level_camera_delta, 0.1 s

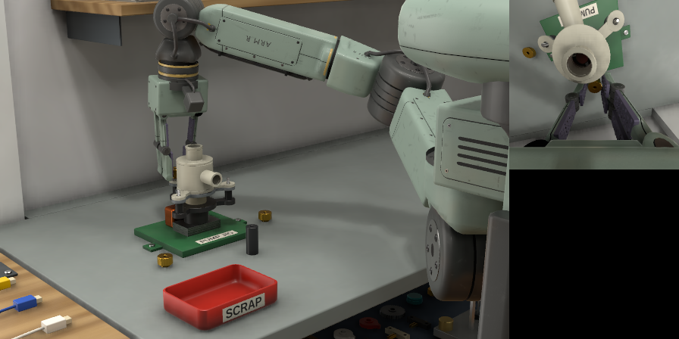R -132 335 1230, -7 100 7, -91 -3 -42, 24. Camera 444, 0 27 96, 100 1 0

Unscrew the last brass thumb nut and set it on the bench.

R503501497498500499500
